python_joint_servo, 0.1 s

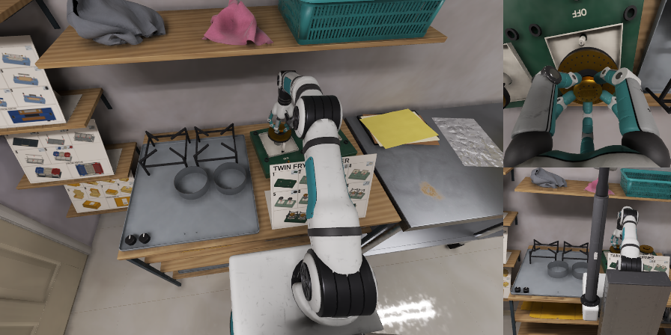R joints 6 63 52 0 65 -42, 773 -74 166, 0 0 -100, 81 59 0, 43, tips 0 -28 145, 28 -7 146, 17 25 147, -17 25 147, -28 -7 146. Torso joints 839. Base. Camera 17 176 896, 59 -8 -81, -14 -99 0
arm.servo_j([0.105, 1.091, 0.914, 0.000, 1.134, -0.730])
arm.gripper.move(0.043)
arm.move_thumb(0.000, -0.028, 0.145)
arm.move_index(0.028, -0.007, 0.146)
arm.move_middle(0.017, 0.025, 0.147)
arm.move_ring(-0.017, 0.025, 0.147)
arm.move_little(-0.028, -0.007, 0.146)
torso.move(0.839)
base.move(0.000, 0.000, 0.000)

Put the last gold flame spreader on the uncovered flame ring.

arm.servo_j([0.105, 1.087, 0.927, 0.000, 1.125, -0.730])
arm.gripper.move(0.027)
arm.move_thumb(0.000, -0.017, 0.140)
arm.move_index(0.014, -0.002, 0.140)
arm.move_middle(0.006, 0.012, 0.140)
arm.move_ring(-0.008, 0.013, 0.140)
arm.move_little(-0.014, -0.003, 0.140)
